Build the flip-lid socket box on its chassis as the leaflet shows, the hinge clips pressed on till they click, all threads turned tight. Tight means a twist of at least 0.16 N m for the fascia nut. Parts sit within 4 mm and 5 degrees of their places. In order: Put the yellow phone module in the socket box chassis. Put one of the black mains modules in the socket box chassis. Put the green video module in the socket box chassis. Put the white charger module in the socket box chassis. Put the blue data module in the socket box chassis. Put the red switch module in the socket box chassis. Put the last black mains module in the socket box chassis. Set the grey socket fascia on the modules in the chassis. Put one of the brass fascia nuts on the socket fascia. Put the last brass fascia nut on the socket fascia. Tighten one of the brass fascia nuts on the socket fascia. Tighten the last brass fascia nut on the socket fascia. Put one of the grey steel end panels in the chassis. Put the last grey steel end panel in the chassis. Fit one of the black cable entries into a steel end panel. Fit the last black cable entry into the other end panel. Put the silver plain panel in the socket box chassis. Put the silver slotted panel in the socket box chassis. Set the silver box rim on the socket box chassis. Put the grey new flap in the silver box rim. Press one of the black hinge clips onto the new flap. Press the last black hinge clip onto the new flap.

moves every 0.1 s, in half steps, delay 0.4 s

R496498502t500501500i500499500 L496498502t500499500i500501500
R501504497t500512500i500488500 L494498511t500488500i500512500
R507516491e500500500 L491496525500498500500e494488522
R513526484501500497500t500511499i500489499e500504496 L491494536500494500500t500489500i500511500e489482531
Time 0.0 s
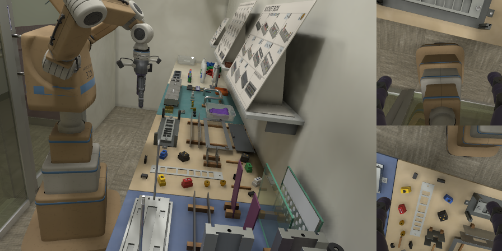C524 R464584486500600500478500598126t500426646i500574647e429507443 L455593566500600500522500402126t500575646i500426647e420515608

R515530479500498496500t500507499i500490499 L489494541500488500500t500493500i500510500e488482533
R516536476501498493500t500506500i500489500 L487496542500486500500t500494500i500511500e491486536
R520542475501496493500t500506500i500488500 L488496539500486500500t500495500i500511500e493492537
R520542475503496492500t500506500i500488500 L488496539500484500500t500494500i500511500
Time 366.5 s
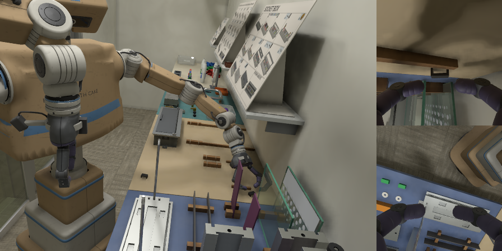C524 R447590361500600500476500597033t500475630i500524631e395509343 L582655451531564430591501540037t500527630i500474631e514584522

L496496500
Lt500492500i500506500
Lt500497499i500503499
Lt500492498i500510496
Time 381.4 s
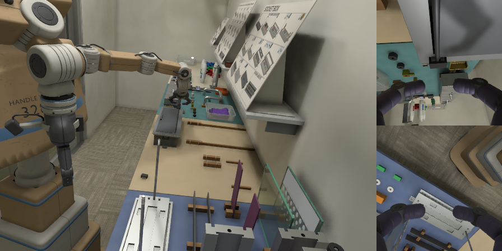C524 R445590361500600500452500588033t500475630i500524631e399509331 L505633621497573568400496500033t500525630i500475631e459565558

L530496436484540504500
L532496418481548508500
L532498403482554509500
L530498393483558511500
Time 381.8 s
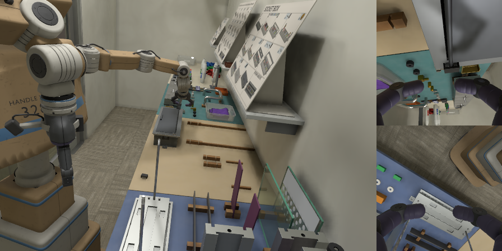C524 R445590361500600500452500588033t500475630i500524631e399509331 L511633615507577564401496515037t500527630i500473631e455563561

L523498391484558513500
L516498390486556514500
L511498390490558517500e515490490
L509500389490558517500
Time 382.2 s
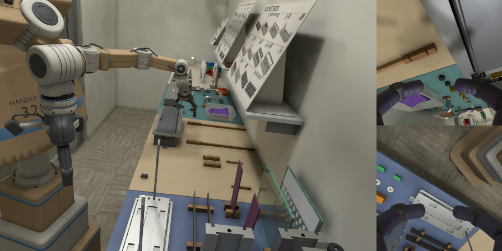C524 R445590361500600500452500588033t500475630i500524631e399509331 L518633598521584550412495547037t500527630i500473631e451561565

L502500389492558516500
L495502387494560517500
L493502386497560519500
L487504389497558519500e531492470
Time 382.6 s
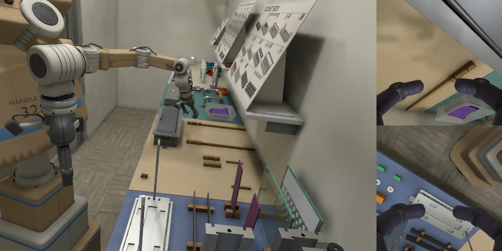C524 R445590361500600500452500588033t500475630i500524631e399509331 L523634575529590531440492579037t500527630i500473631e452560565

L482504391496558517500e533484469
L474506392499560518500e531480466
L469508392500560517500e535478460
L464510394502560514500e533482459
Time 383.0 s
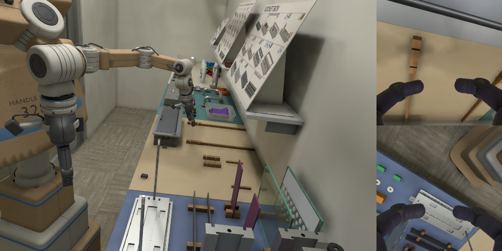C524 R445590361500600500452500588033t500475630i500524631e399509331 L523635551527595515479490597037t500527630i500473631e456559561

L458510396502560514500e532482457
L451510401501560513500e528488458
L448510403503562512500e530496456
L444512404502560510500e529498454
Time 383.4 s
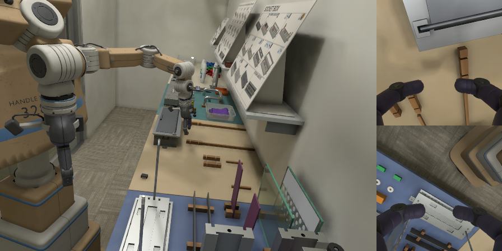C524 R445590361500600500452500588033t500475630i500524631e399509331 L518637528520598505523491597037t500527630i500473631e462555554

L438514406502560510500
L435512408501562508500
L431512409501562508500
L428512413499564507500
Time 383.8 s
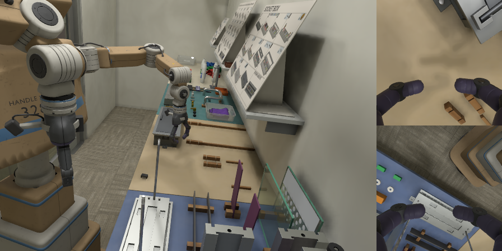C524 R445590361500600500452500588033t500475630i500524631e399509331 L508640507512599500564492577037t500527630i500473631e468553545

L427514415500562506500
L433514419500558504500
L440516427502552504500
L454514439502542504500
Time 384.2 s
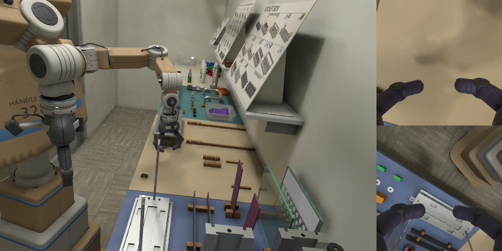C524 R445590361500600500452500588033t500475630i500524631e399509331 L495643488505600498591496542037t500527630i500473631e473553535

L466512453503532501500
L477510464502522499500
L481510469502520499500e502504458
L488506481e501500471
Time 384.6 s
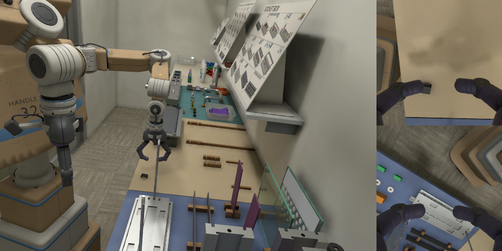C524 R445590361500600500452500588033t500475630i500524631e399509331 L481647471501600498600499500037t500527630i500473631e478555521

L495500493500504500500
hold
hold
hold
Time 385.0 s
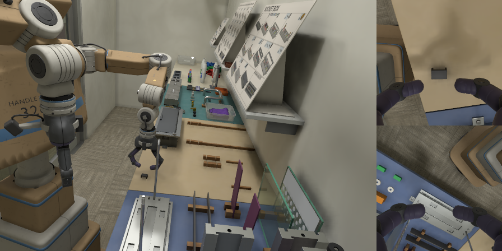C524 R445590361500600500452500588033t500475630i500524631e399509331 L476650462500600500598500481037t500527630i500473631e479557510

hold
L499498503
L500500506
hold
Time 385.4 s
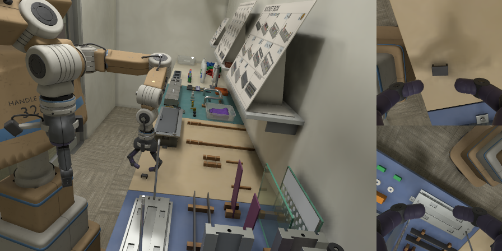C524 R445590361500600500452500588033t500475630i500524631e399509331 L475650461500600500598500479037t500527630i500473631e479557509

L499498503
hold
hold
L498508501
L499520503
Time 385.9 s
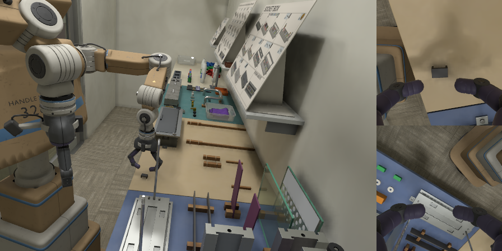C524 R445590361500600500452500588033t500475630i500524631e399509331 L476651462500600500598500479037t500527630i500473631e479557509

L501530502
L501530502500498500500
L498526501
L498518501
L498510501
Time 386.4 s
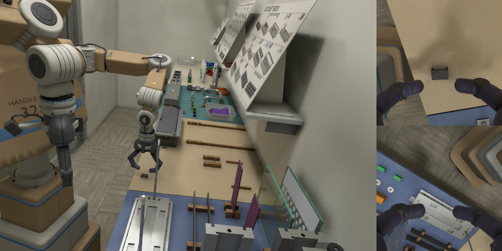C524 R445590361500600500452500588033t500475630i500524631e399509331 L476653462500600500598500479037t500527630i500473631e479559509

hold
hold
Lt500493500i500506500
Lt500488500i500512500
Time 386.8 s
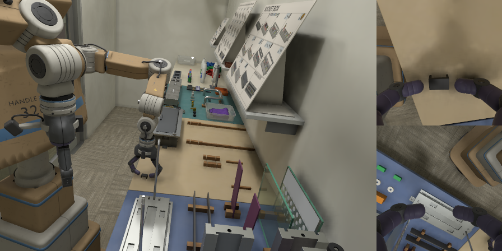C524 R445590361500600500452500588033t500475630i500524631e399509331 L476659462500600500598500480037t500527630i500473631e479563508

Lt500491500i500509500
Lt500498498i500506497
Lt500494495i500513492
Lt500488491i500521485
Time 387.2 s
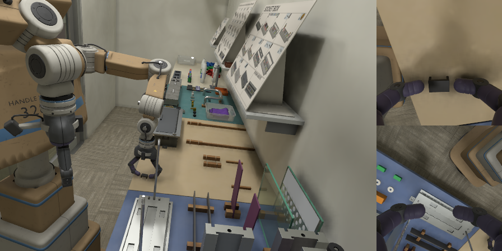C524 R445590361500600500452500588033t500475630i500524631e399509331 L476659462500600500598500480032t500524630i500475631e479563508

Lt500486492i500521487
Lt500485492i500523487
Lt500485492
hold
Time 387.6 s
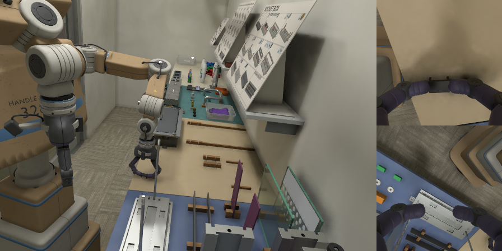C524 R445590361500600500452500588033t500475630i500524631e399509331 L476659462500600500598500480020t500519629i500482629e479563508

hold
L498482501
L500464504
L506450519
L512444540500498500500
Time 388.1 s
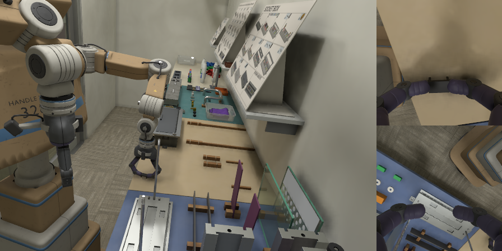C524 R445590361500600500452500588033t500475630i500524631e399509331 L476659462500600500598500480019t500518629i500482630e479563508

L521444563500496500500
L529450581500494500500e485452575
L529460581501494502500e482452568
L526468574501494502500e481468564
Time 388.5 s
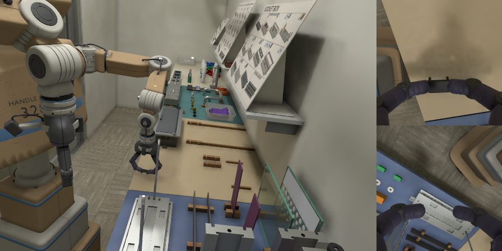C524 R445590361500600500452500588033t500475630i500524631e399509331 L477653464500600500598500480019t500518629i500482630e479559511

L519476557e484486550
L514482546500496500500e485488536
L515482548502494499500e485488536
L517482553502494499500
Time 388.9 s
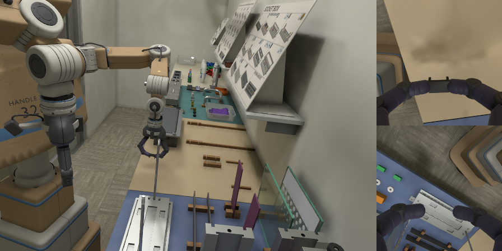C524 R445590361500600500452500588033t500475630i500524631e399509331 L482643478500600500599500484019t500518629i500482630e476550526

L518482551
L514486546500496500500
L518486549500494500500
L519486557502494499500
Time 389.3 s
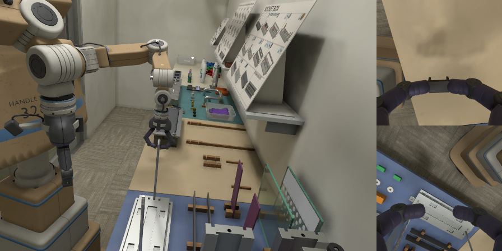C524 R445590361500600500452500588033t500475630i500524631e399510331 L486640490500600500599500487019t500518629i500482630e472547536

L524484570502494499500
L529482583502494499500
L532486589502494499500
L529492583500494500500
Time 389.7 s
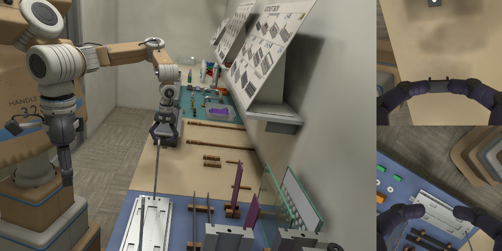C524 R445590361500600500452500588033t500475630i500524631e399509331 L491637500500600499600500491019t500518629i500482630e468546544

L523500566
L518504551502498499500e494498507
L512512534
L507514523
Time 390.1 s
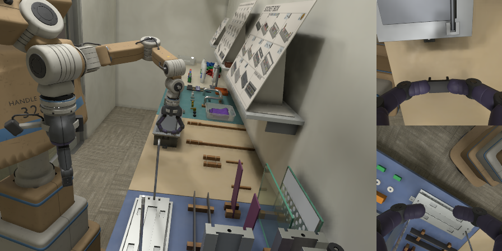C524 R445590361500600500452500588033t500475630i500524631e399509331 L497634517500600500600500495019t500518629i500482630e462546553

L501512513
L500502504
hold
hold
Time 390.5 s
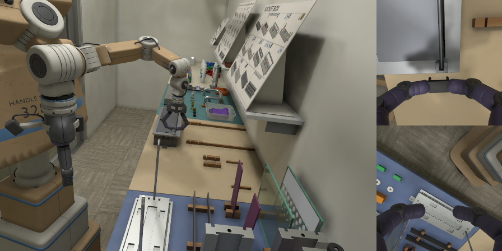C524 R445590361500600500452500588033t500475630i500524631e399509331 L501636528499600500600501497019t500518629i500482630e460547556

hold
hold
L497496497
L496496495
hold
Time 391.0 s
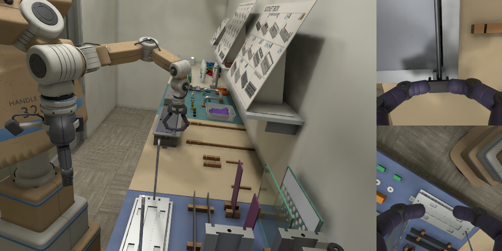C524 R445590361500600500452500588033t500475630i500524631e399509331 L502637530499600500600501497019t500518629i500482630e460548556

hold
hold
L498506501
L499516503499500498500
L499518503
